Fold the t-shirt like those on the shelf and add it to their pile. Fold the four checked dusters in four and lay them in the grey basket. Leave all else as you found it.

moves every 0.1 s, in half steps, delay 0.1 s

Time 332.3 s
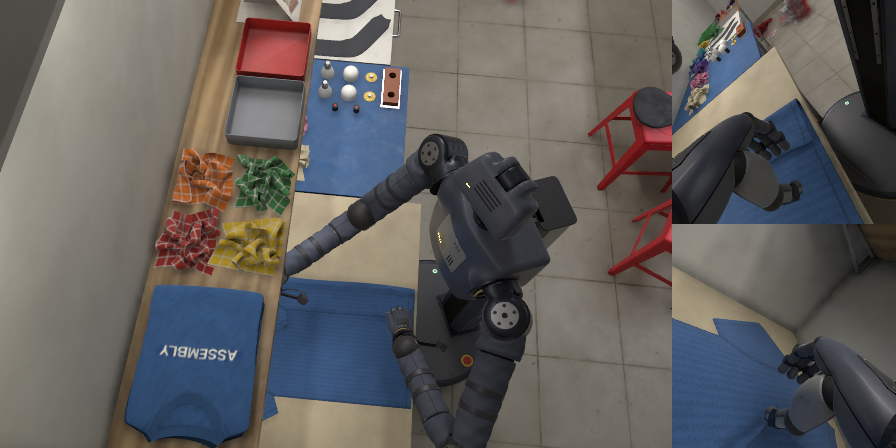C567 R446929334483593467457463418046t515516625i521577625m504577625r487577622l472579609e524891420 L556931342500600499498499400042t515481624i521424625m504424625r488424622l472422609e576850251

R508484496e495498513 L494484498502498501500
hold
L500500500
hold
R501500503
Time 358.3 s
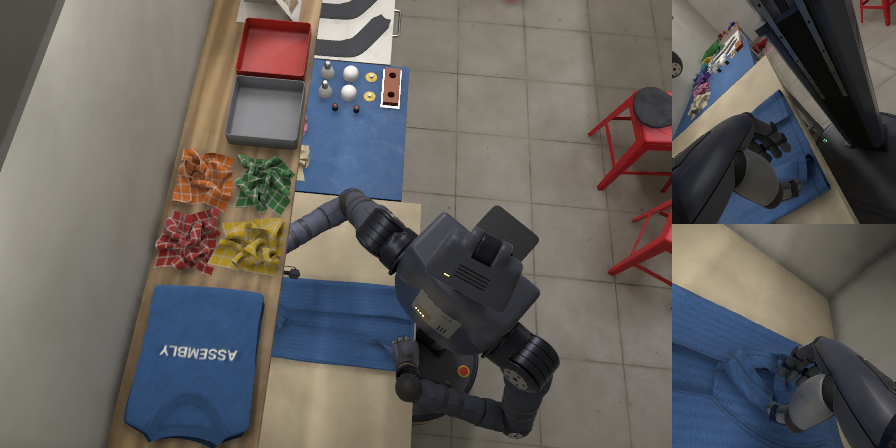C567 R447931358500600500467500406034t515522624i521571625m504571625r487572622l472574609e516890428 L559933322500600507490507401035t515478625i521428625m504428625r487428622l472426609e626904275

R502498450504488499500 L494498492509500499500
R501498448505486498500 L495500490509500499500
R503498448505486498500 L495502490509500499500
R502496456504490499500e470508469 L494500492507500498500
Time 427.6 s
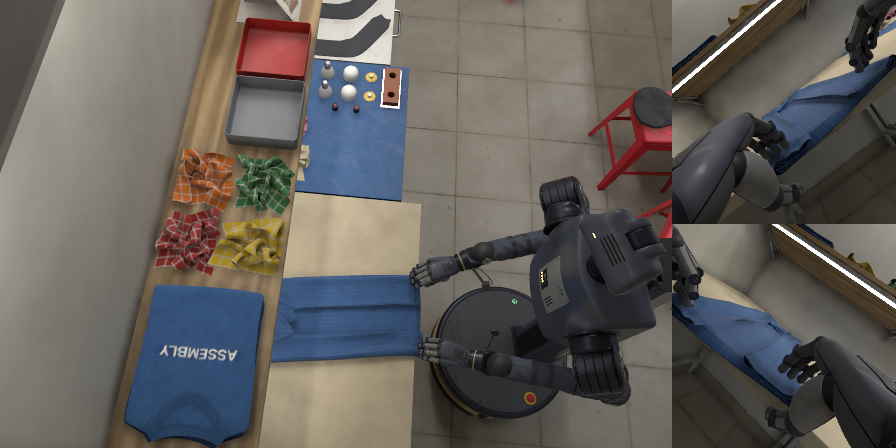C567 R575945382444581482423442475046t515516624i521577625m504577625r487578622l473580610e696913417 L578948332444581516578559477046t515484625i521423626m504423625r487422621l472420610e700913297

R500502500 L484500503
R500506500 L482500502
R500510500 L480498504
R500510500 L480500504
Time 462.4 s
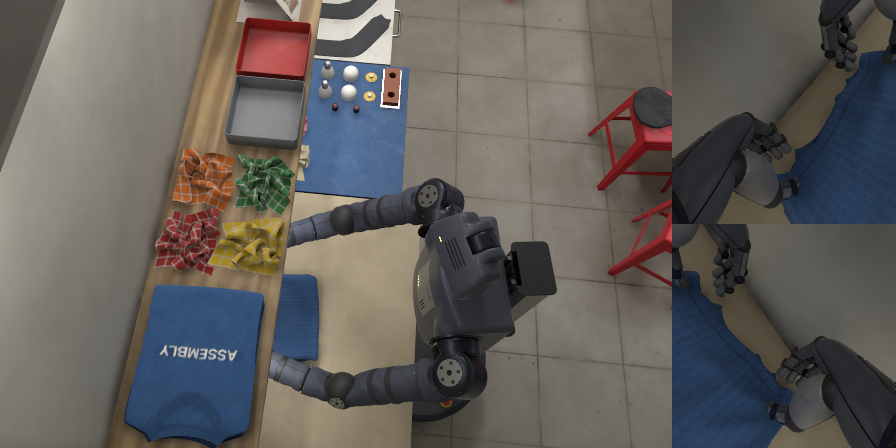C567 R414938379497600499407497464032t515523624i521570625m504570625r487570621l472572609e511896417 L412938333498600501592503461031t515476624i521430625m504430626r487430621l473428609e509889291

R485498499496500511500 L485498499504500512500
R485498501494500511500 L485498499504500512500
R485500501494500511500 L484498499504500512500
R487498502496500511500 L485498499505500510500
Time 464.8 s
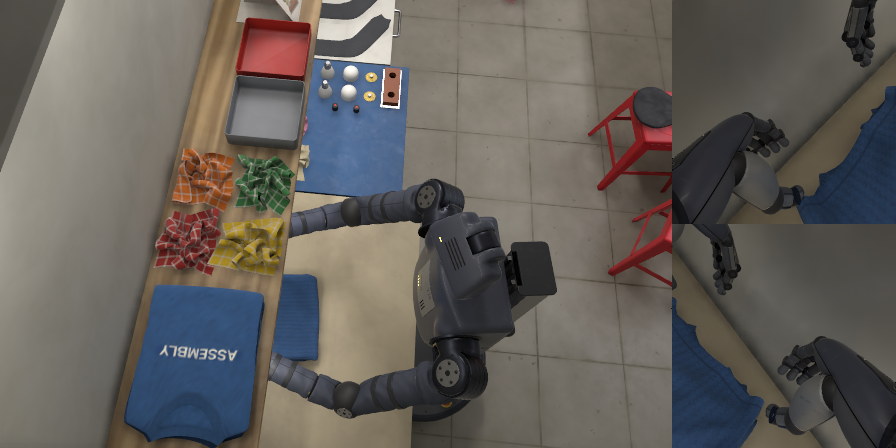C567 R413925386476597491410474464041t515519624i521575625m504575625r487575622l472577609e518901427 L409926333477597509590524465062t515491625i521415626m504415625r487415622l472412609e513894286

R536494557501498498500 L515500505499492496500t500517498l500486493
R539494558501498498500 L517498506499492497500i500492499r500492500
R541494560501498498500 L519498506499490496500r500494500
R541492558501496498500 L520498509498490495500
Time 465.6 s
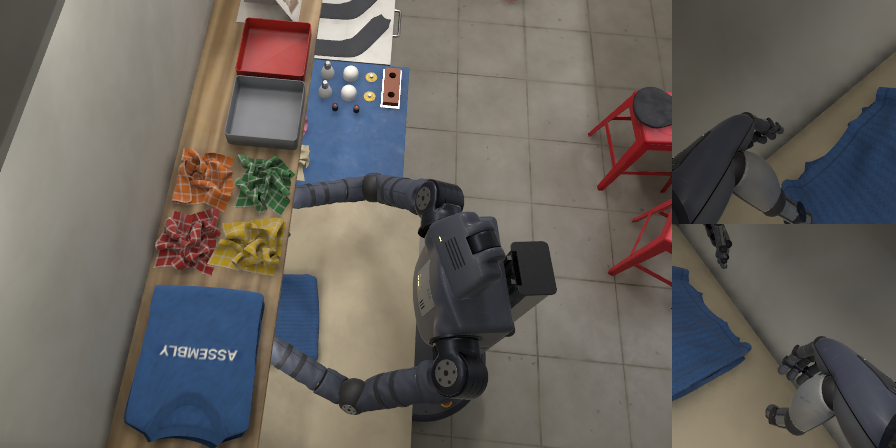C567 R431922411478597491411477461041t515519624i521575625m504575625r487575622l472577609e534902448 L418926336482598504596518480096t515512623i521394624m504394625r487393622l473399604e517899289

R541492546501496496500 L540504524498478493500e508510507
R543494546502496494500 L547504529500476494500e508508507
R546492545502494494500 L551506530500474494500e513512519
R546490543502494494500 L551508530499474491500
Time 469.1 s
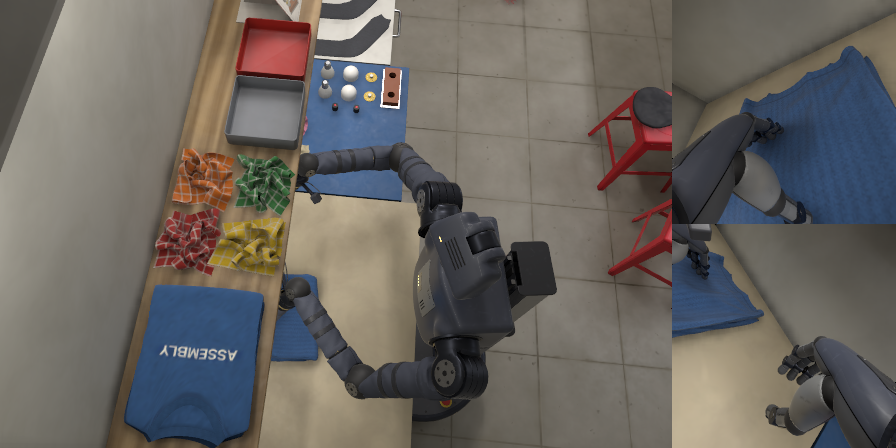C567 R455918433487599493414486452041t515519624i521575625m504575625r487575622l472577609e555893470 L450942355498600499593502537096t515512623i521394624m504394625r487393622l472396602e523904299

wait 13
L500502500
L500504500
L500506500
L500506500
L500506500
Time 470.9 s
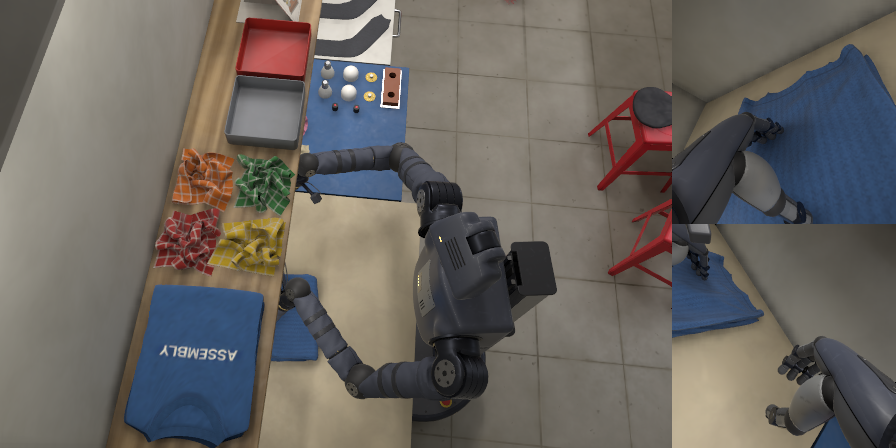C567 R455918433487599493414486452041t515519624i521575625m504575625r487575622l472577609e555893470 L450943355498600499593502537096t515512623i521394624m504394625r487393622l472396602e523904299

hold
L500502500
hold
hold
hold
hold
Lt501500500
Lm500499500
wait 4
Lt500499500
hold
Lt501498500
Lt501497500
Lt501496500
hold
Lt500498501
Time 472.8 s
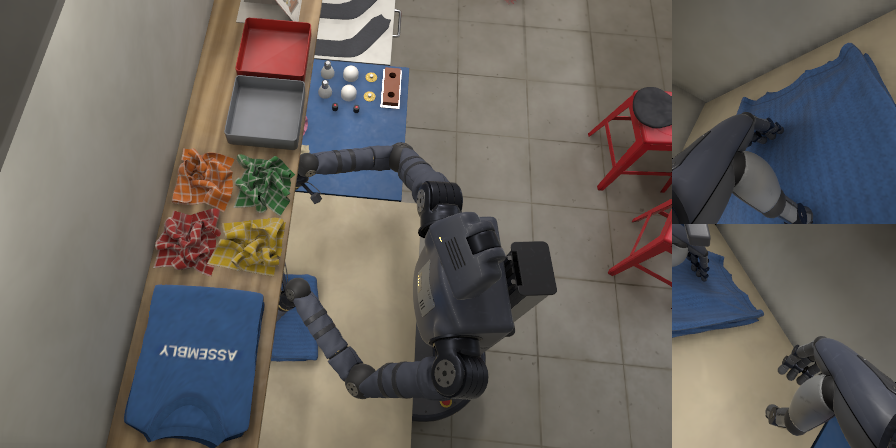C567 R455918433487599493414486452041t515519624i521575625m504575625r487575622l472577609e555893470 L450944355498600499593502537096t516508622i521394624m504393625r487393622l472396602e523904300

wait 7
Lt499500500m500500501
hold
hold
hold
Lm500500499
hold
hold
hold
hold
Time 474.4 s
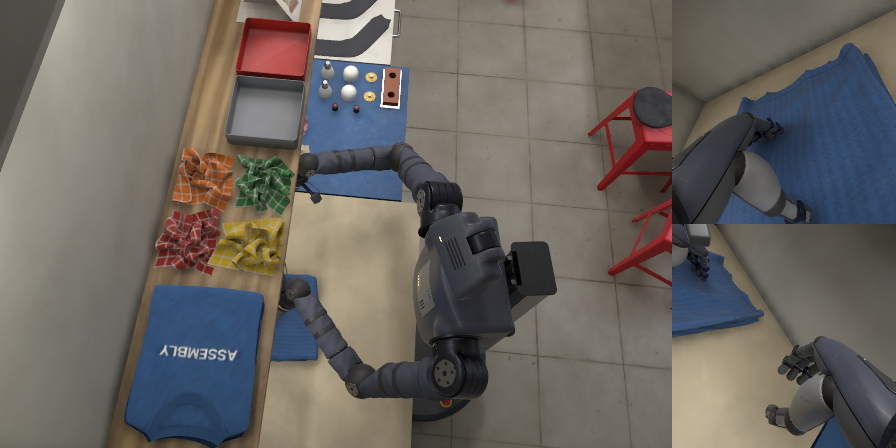C567 R455918433487599493414486452041t515519624i521575625m504575625r487575622l472577609e555893470 L450944355498600499593502537096t515508623i521394624m504394625r487393622l472396602e523904300

L502504501
L504504499
L508504501500502500500
L513502500500504500500
L518502502500510500500
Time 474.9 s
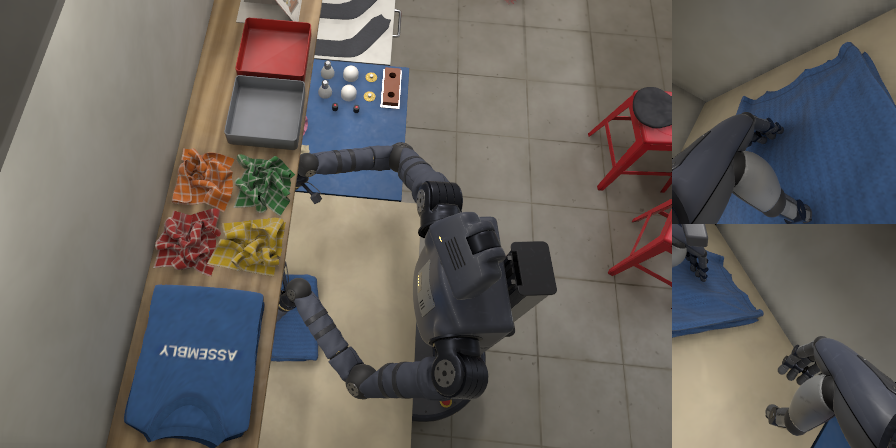C567 R455918433487599493414486452041t515519624i521575625m504575625r487575622l472577609e555893470 L451944355498600499593502537096t515507624i521394624m504393625r487393622l472396602e523905299

L525502502500514500500t500501499
L530502504500516500500m500502500
L536502506500518500500m500502501
L538502507500520500500t500501500
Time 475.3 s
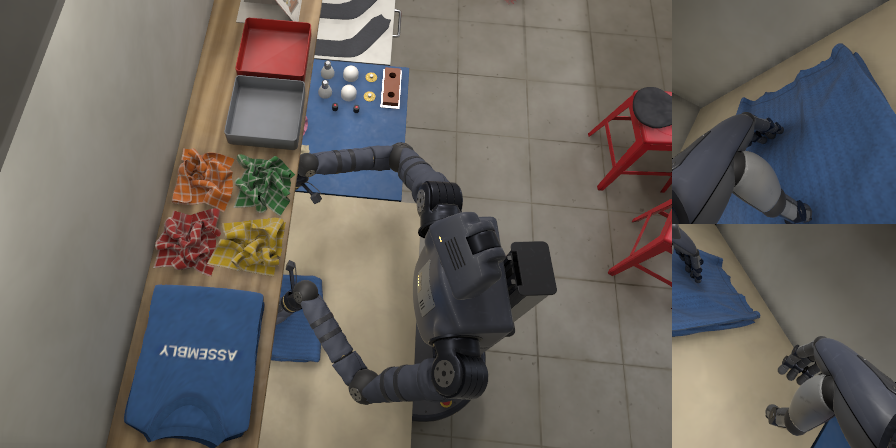C567 R455918433487599493414486452041t515519624i521575625m504575625r487575622l472577609e555893470 L456944356497600499596503528096t516507623i521394624m504393625r487393622l472396602e526907296

L538500507500520500500
L539502505501520498500e510506472
L538502507501520498500m500502500
L534502505500520500500
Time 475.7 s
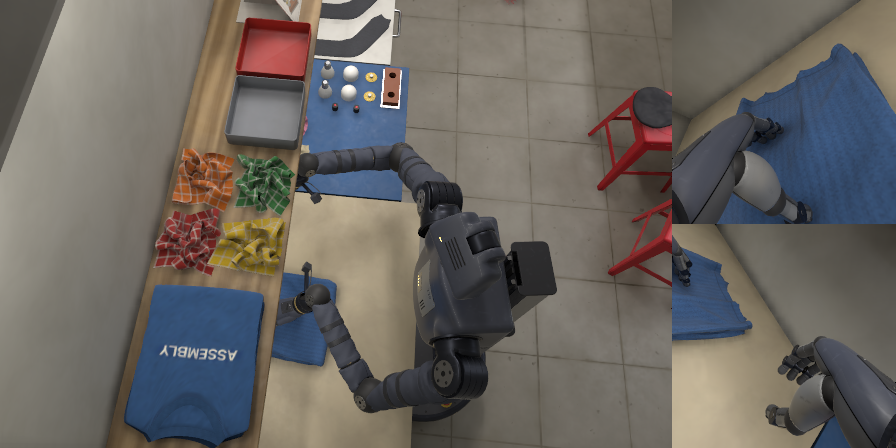C567 R455918433487599493414486452041t515519624i521575625m504575625r487575622l472577609e555893470 L464944357497600500599503513096t516508623i521394624m504393625r487393622l472396602e529909290

L530502506500518500500
L524502504501514498500m500502500
L518502502501510498500
L510502501
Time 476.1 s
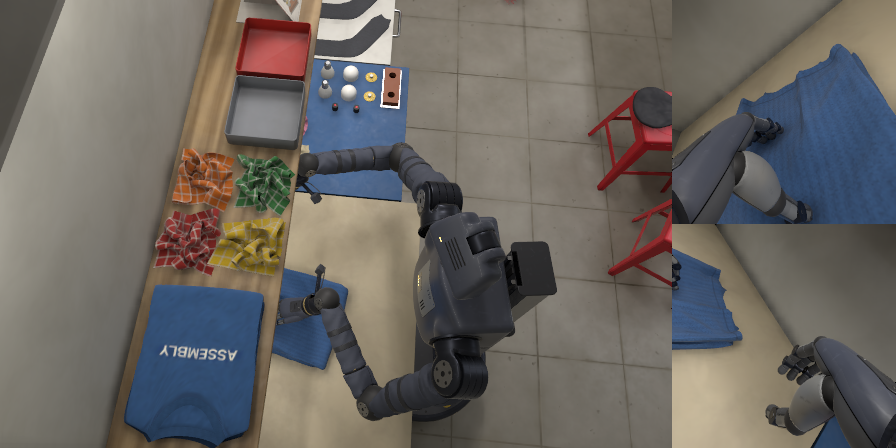C567 R455918433487599493414486452041t515519624i521575625m504575625r487575622l472577609e555893470 L471944358497600500600503500096t516507623i521394624m504393625r487393622l472396602e531910286

Lt499500500
hold
hold
Lm501503501
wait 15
Lt499501500
hold
hold
L508500503500506500500
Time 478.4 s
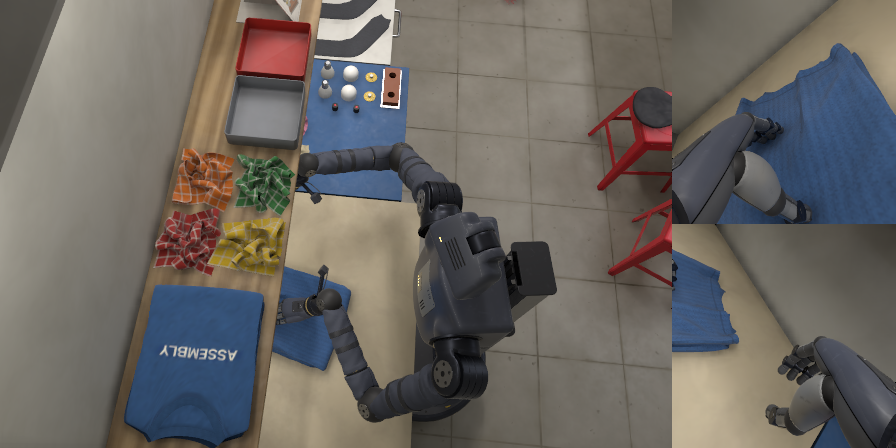C567 R455918433487599493414486452041t515519624i521575625m504575625r487575622l472577609e555893470 L472944358497600500600503498096t516508623i521394624m504394625r487393622l472396602e532910285

L515500505500512500500
L519502506500516500500m500502501
L521502507500516500500
L522502510500518500500
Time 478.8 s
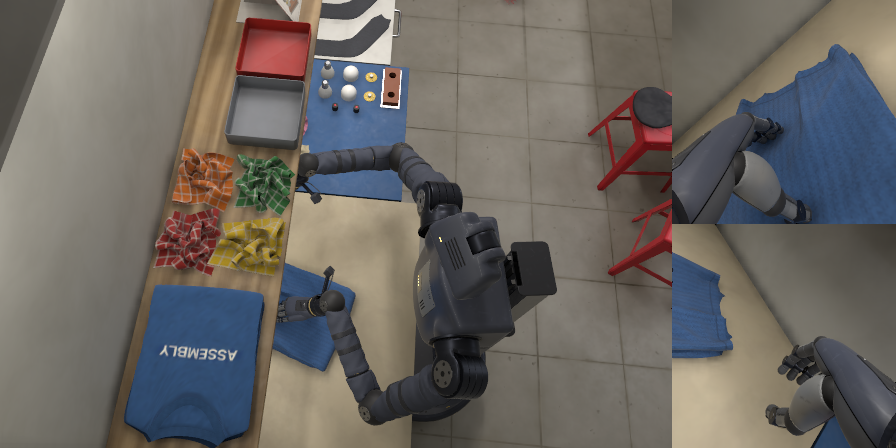C567 R455918433487599493414486452041t515519624i521575625m504575625r487575622l472577609e555893470 L475944359497600500599503489096t515507624i521394624m504394626r487393622l472396602e532911283

L526502511501522498500
L528502510501522498500
L528502510500522500500
L530502512500524500500m501501500e498492480
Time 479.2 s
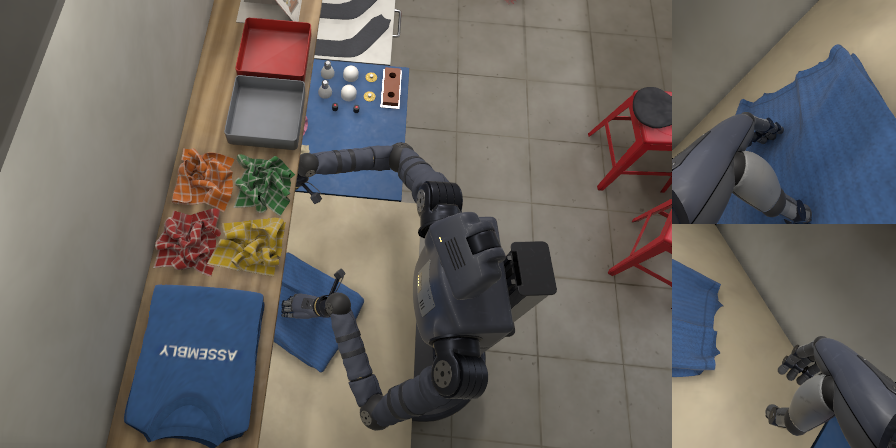C567 R455918433487599493414486452041t515519624i521575625m504575625r487575622l472577609e555893470 L481944362497600501597503474096t515507624i521394624m504394626r487393622l472396602e533911280

L532502511501526498500
L530500510501526498500t501500500
L530500510500526500500
L531502508500526500500m501501500
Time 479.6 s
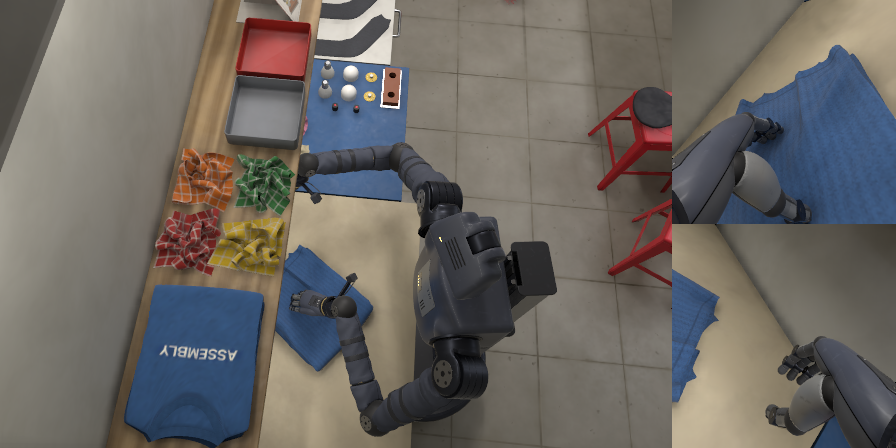C567 R455918433487599493414486452041t515519624i521575625m504575625r487575622l472577609e555893470 L488944364497600501590503456096t515507624i521394624m504394626r487393622l472396602e533909276

L531502508500526500500
L530500506500524500500
L527502503501524498500
L525502502501524498500m500501500
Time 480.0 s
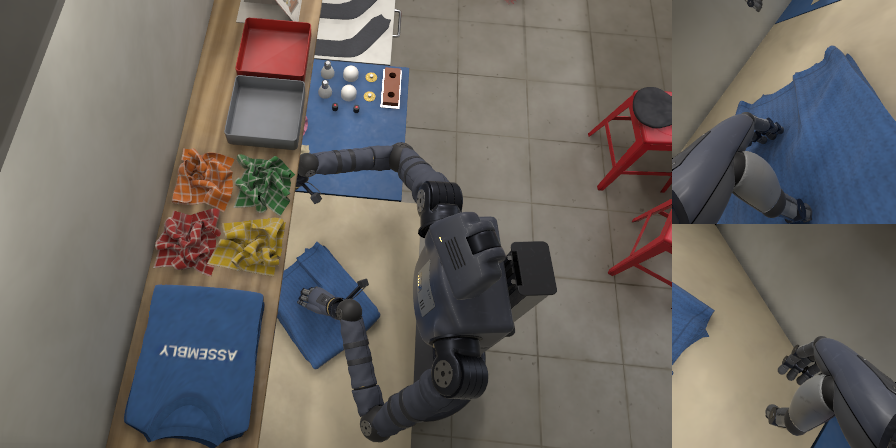C567 R455918433487599493414486452041t515519624i521575625m504575625r487575622l472577609e555893470 L494944365497600501580503440096t516507624i521394624m504394625r487393622l472396602e533908272

L523500501500522500500
L523500500500522500500
L524502498500522500500
L522502497500522500500
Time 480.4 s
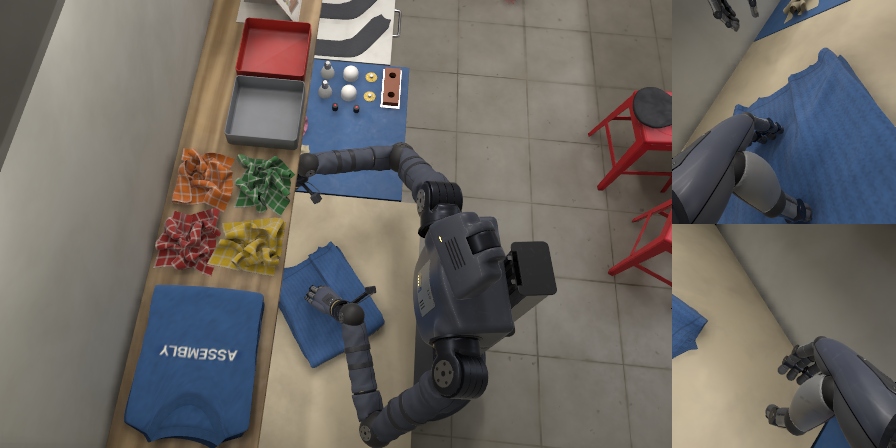C567 R455918433487599493414486452041t515519624i521575625m504575625r487575622l472577609e555893470 L500944366498600502568503427096t516507624i521394624m504394625r487393622l472396602e533906268

L522500497501524498500
L522502497501524498500
L522502497500524500500
L522500497500524500500
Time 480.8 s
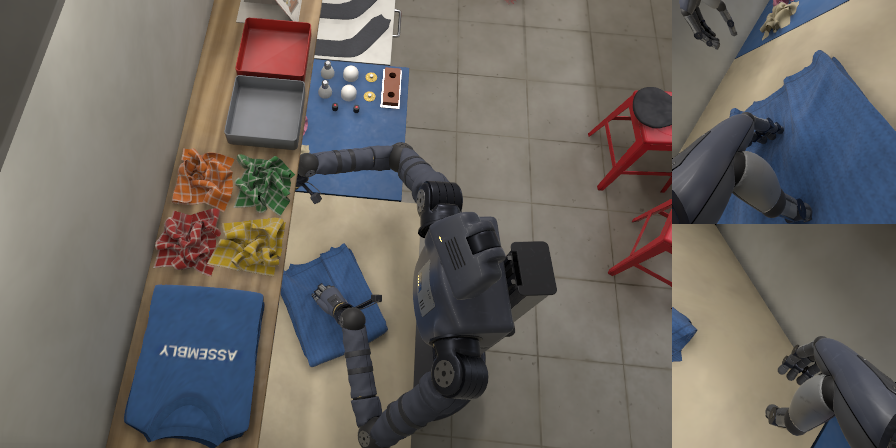C567 R455918433487599493414486452041t515519624i521575625m504575625r487575622l472577609e555893470 L504944365498600503554503416096t516507624i521394624m504394625r487393622l472396602e531904264

L524502498500524500500m501500500e484482486
L522500497500524500500t499501499e483480488
L522500497501524498500
L522502499501524498500
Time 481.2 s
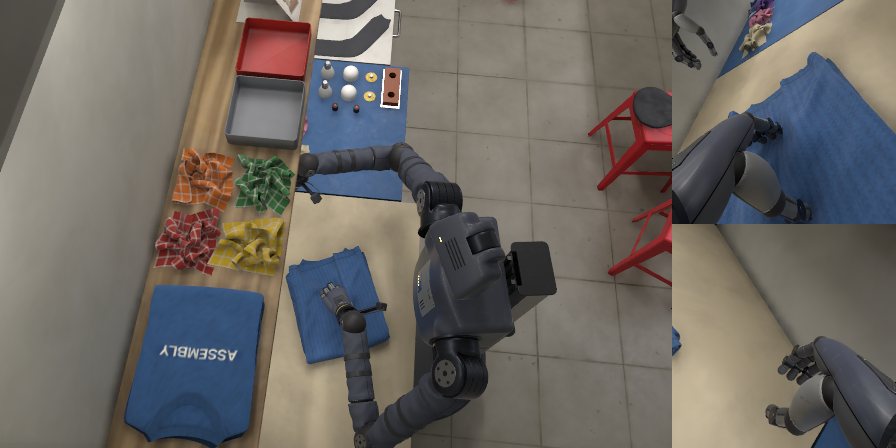C567 R455918433487599493414486452041t515519624i521575625m504575625r487575622l472577609e555893470 L509944364498600503538503408096t516507623i521394624m504394625r487393622l472396602e529900261

L522502499500524500500t500501500
L520500498500522500500t501500501
L520500498500522500500
L518500498500520500500t501500500m499499500
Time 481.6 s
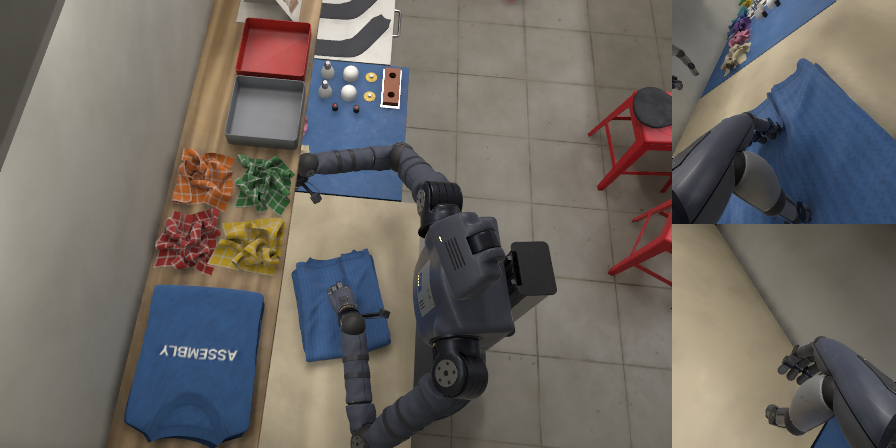C567 R455918433487599493414486452041t515519624i521575625m504575625r487575622l472577609e555893470 L514944364499600503521503402096t515507623i521394624m505394625r487393622l472396602e526897259

L518502498500518500500t501501499
L516502497500518500500
L513500498500516500500
L513500498501514498500t501500501
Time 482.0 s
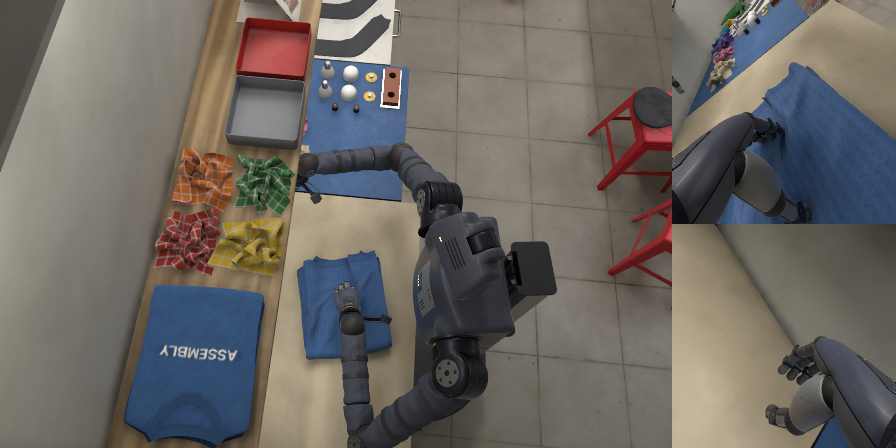C567 R455918433487599493414486452041t515519624i521575625m504575625r487575622l472577609e555893470 L518944364499600503507503400096t516507623i521394624m504394625r487393622l472396602e524894259

L513500498501514498500t501500501
L509502499498512499500
L509502499498508499500t501501500
L506500500500504500500m501500500
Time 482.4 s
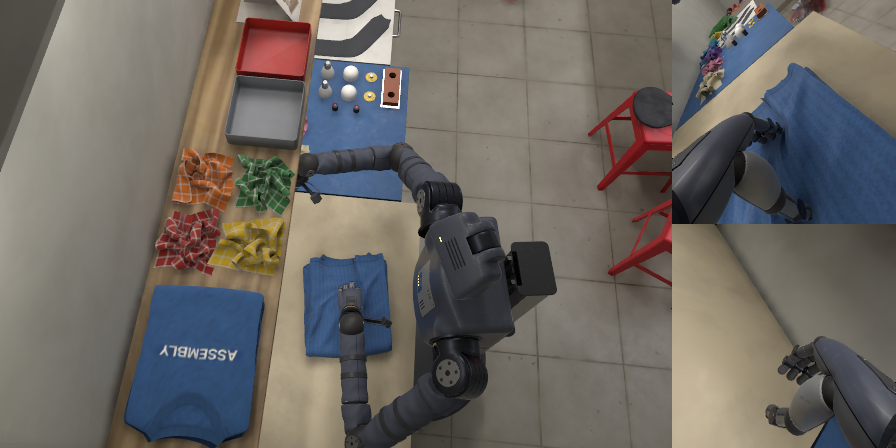C567 R455918433487599493414486452041t515519624i521575625m504575625r487575622l472577609e555893470 L520944363500600502498502400096t516506624i521394624m504394625r487393622l472396602e522892259

hold
Lt500501499
hold
hold
Li500500499
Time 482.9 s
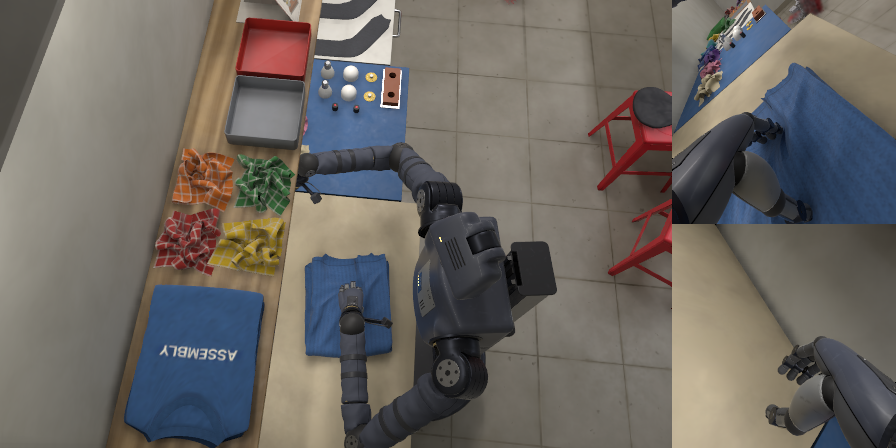C567 R455918433487599493414486452041t515519624i521575625m504575625r487575622l472577609e555893470 L520944363500600503497503400096t516507623i521394624m504394625r487393622l472396602e522892259

hold
Li500501500
Li500502501
Lt500500501i500504502m500499500
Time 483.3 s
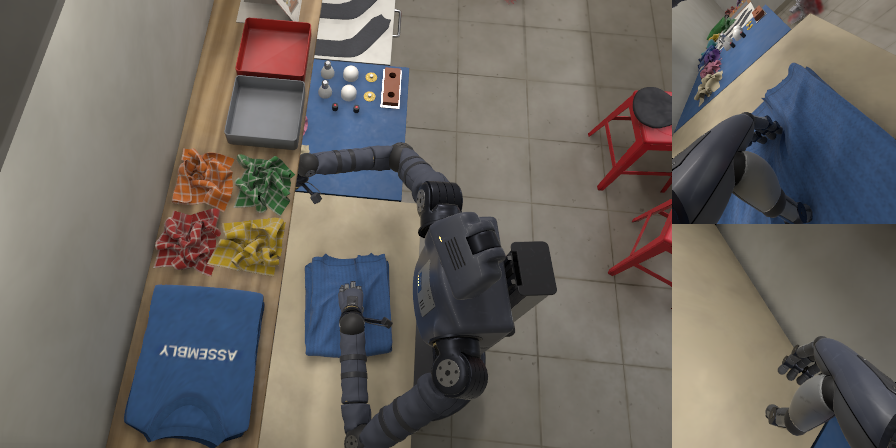C567 R455918433487599493414486452041t515519624i521575625m504575625r487575622l472577609e555893470 L520944363500600503497503400096t516508623i521395623m504394625r487393622l472396602e522892259

Li500506502
Li500506501
Lt500500499i500505501m499500500
hold
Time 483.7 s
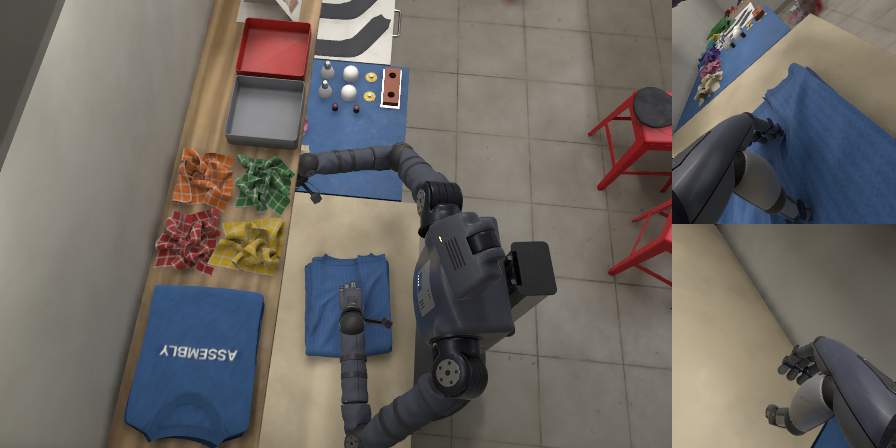C567 R455918433487599493414486452041t515519624i521575625m504575625r487575622l472577609e555893470 L520944363500600503497503400096t516507624i521400625m504393625r487393622l472396602e522892259

Li501503501
Li501503501
Lt500500501i501504501
hold
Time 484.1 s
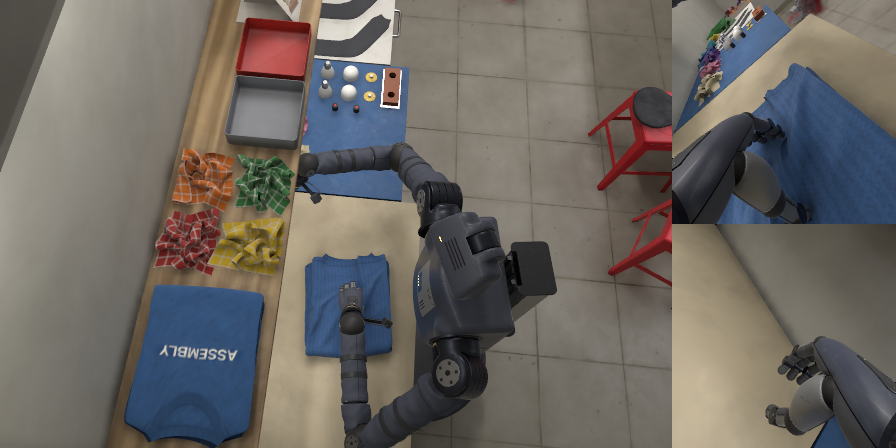C567 R455918433487599493414486452041t515519624i521575625m504575625r487575622l472577609e555893470 L520944363500600503497503400095t516508623i521402626m504393625r487393622l472396602e522892259

Li500503501
Lt499500500
Lm501500500
hold
Li500501500
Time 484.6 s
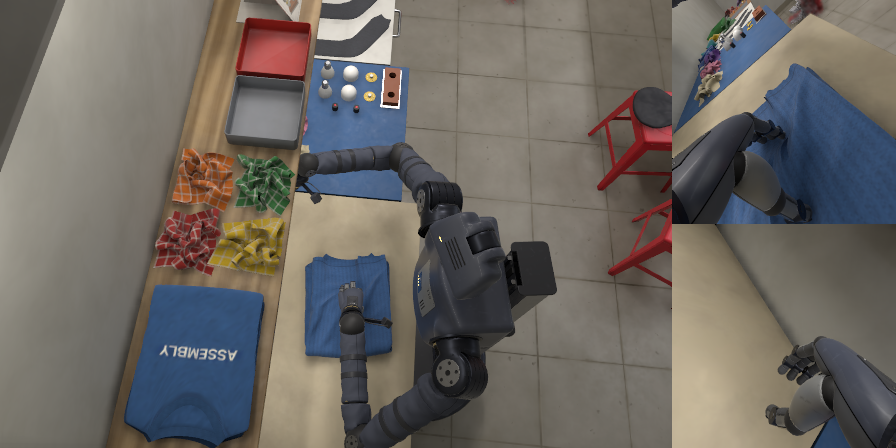C567 R455918433487599493414486452041t515519624i521575625m504575625r487575622l472577609e555893470 L520944363500600503497503400094t515507624i521404627m504394625r487393622l472396602e522892259

Li499500500
Li499499499
hold
Li500499499
Lt500501499
hold
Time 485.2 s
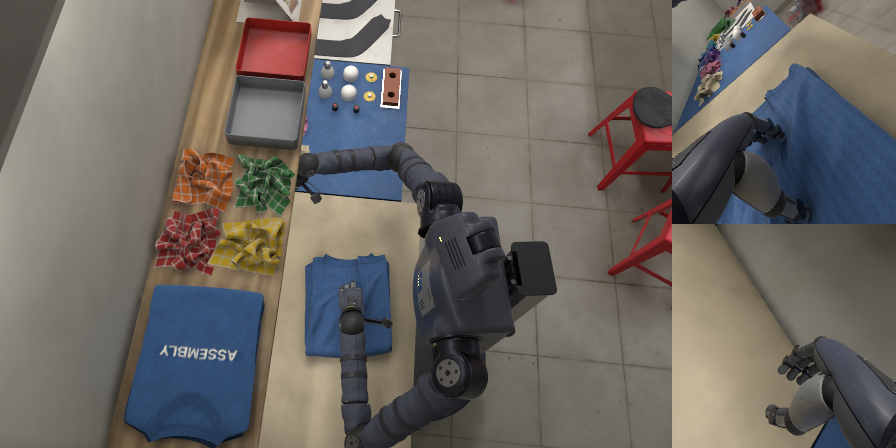C567 R455918433487599493414486452041t515519624i521575625m504575625r487575622l472577609e555893470 L521944363500600503497503400094t515507624i520403626m504393625r487393622l472396602e522892259

Li500501501m499500500
Li500502501
Li500503501
hold
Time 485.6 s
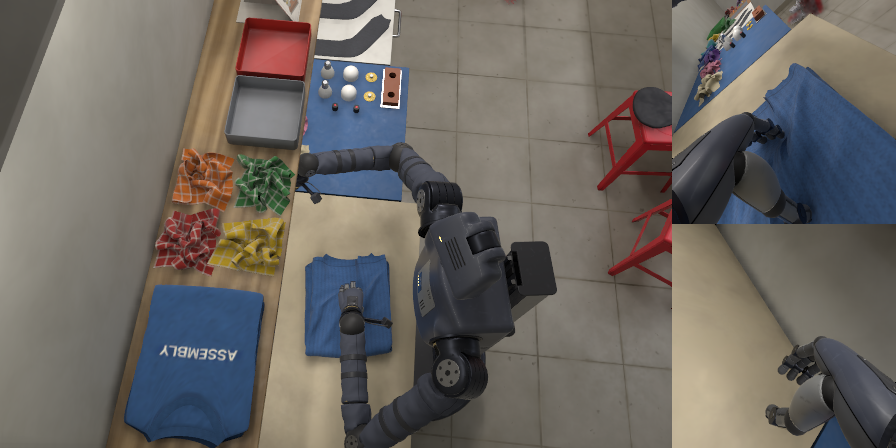C567 R455918433487599493414486452041t515519624i521575625m504575625r487575622l472577609e555893470 L520944363500600503497503400095t516508623i520403626m504393625r487393622l472396602e522892259

Li501502500
hold
Lm501500500
hold
hold
hold
Li500502501
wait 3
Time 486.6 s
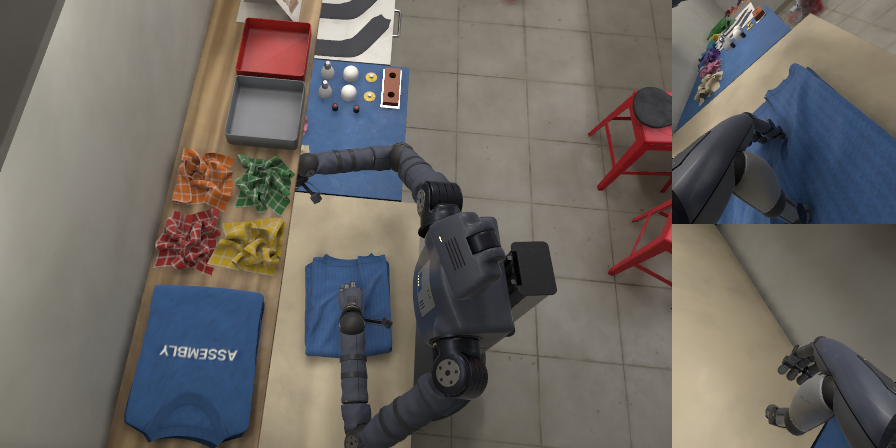C567 R455918433487599493414486452041t515519624i521575625m504575625r487575622l472577609e555893470 L520944363500600503497503400095t516508623i520403627m504393625r487393622l472396602e522892259

Li499502500
Li499501500
hold
Lt501500500i500499500
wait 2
Lm499500500
hold
Li501499499
hold
Lt499500500i501498499
Li500499500
Li500501501m501500500
hold
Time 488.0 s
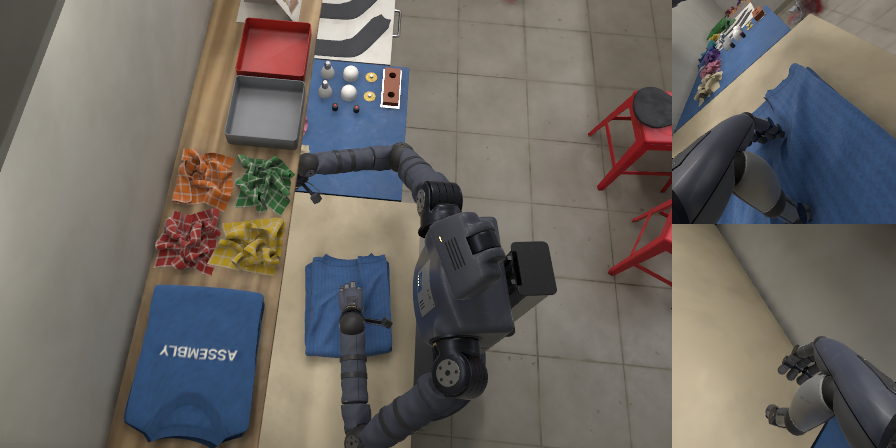C567 R455918433487599493414486452041t515519624i521575625m504575625r487575622l472577609e555893470 L520944363500600503497503400095t516508623i521402626m504393625r487393622l472396602e522892259

hold
Li500501500
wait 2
L498502499500496500500
L496502499500492500500
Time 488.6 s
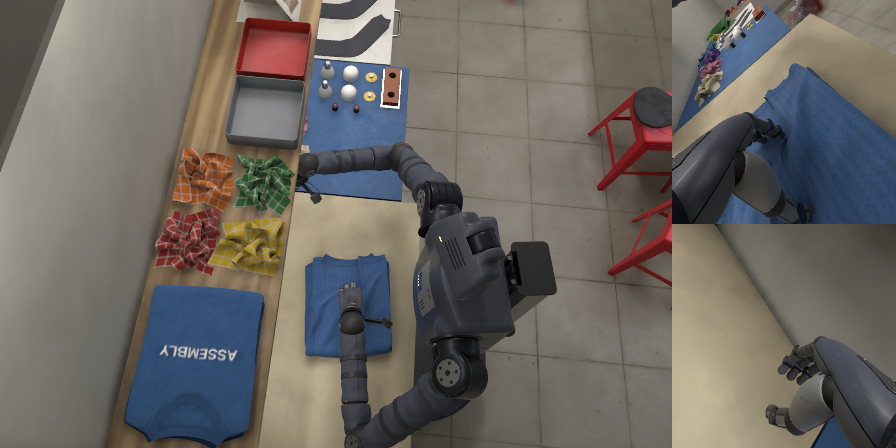C567 R455918433487599493414486452041t515519624i521575625m504575625r487575622l472577609e555893470 L520944363500600503497503400095t515508623i521403626m504393625r487393622l472396602e522892259

L494500500500488500500
L492500499500484500500t501500500m499500500
L490502499500480500500
L488502498500478500500
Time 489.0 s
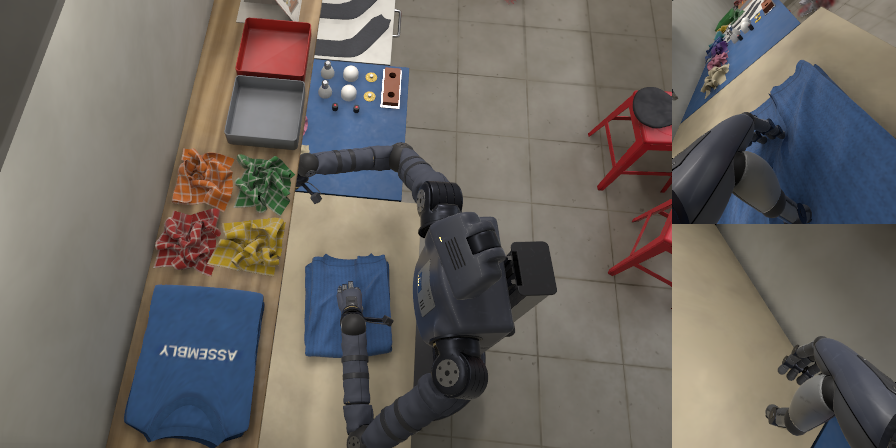C567 R455918433487599493414486452041t515519624i521575625m504575625r487575622l472577609e555893470 L519944363500600503506503400095t515508623i521403626m505393625r487393622l472396602e524894258

L491500497500476500500m499501500
L491500497500476500500i499501500
L490502499500480500500
L491502497499482502500
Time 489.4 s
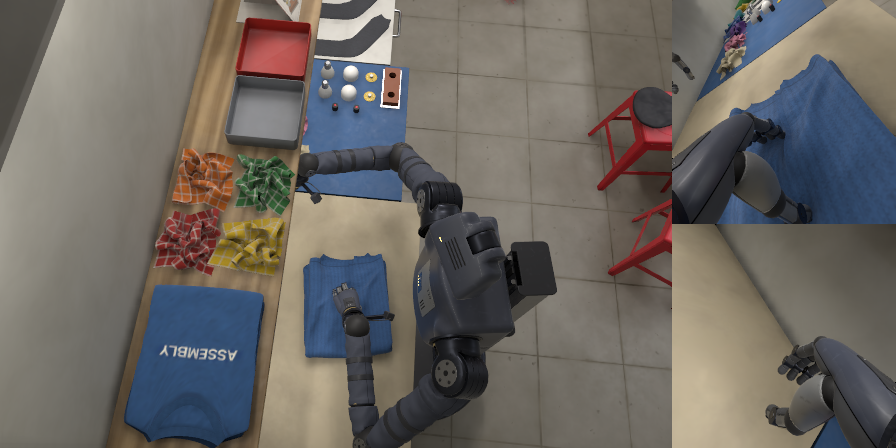C567 R455918433487599493414486452041t515519624i521575625m504575625r487575622l472577609e555893470 L517944363500600503523503403095t516508623i521404626m504394625r487393622l472396602e528897258

L492500497499486502500t499500500
L496500499500490500500
L498500499500494500500m501500500
hold
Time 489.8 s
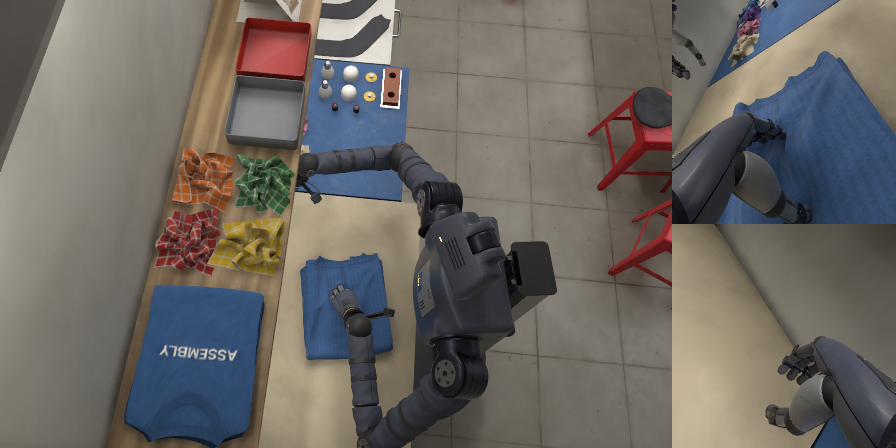C567 R455918433487599493414486452041t515519624i521575625m504575625r487575622l472577609e555893470 L515944362499600503533503406094t515508623i520404626m503394625r487393622l472396602e531900258

Lt501500500
hold
Li500501500
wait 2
Li500501501m499500501
Lt501500500i500502501
hold
Li500501500
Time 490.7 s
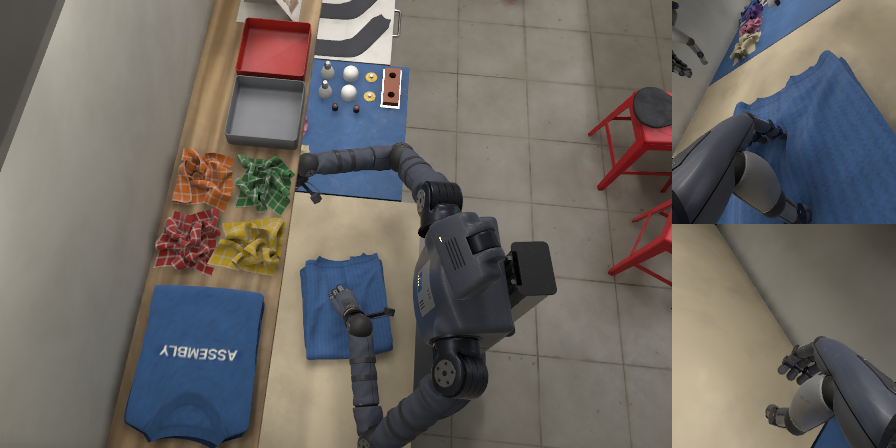C567 R455918433487599493414486452041t515519624i521575625m504575625r487575622l472577609e555893470 L515944362499600503534503406094t515508623i521405627m504394626r487393622l472396602e531900258

hold
Li500499499
Lm500500499
Li500499500
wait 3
